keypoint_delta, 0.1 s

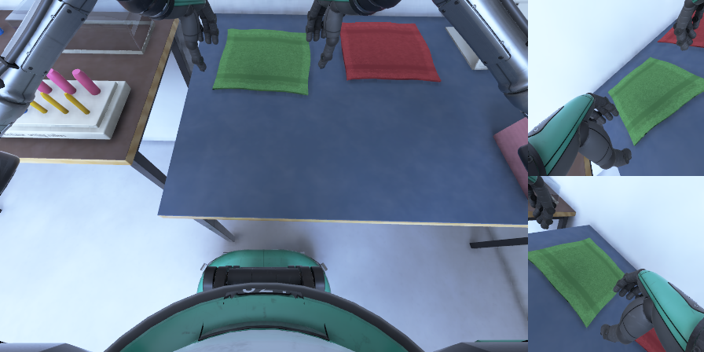R 112 273 416, -7 99 9, -21 -10 97, 60, tips 15 9 124, 21 84 125, 4 84 126, -13 85 121, -28 87 109. L -120 277 412, 7 99 9, -20 10 -97, 61, tips 15 -9 124, 21 -85 125, 4 -84 125, -13 -84 122, -28 -87 109. Base. Head 0 52. Camera 387, 0 91 40, 100 0 0

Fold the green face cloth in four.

R499508514500501493501501503t500500500i500500500m500500500r500500500 L503508517499500498501502498i500500500m500500500r500500500l500501500 B500500500
